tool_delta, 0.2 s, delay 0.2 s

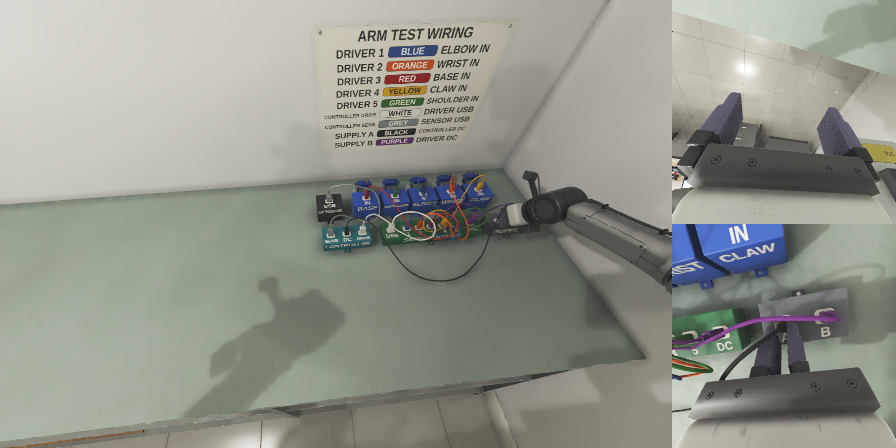R 489 588 475, -5 88 47, 99 0 10, 12. L -386 255 10, 0 100 0, 98 0 17, 94. Base. Head -10 52. Camera 1473, 0 79 62, 100 0 0

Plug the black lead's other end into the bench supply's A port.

R495501505500499500488 L500500500 E500500
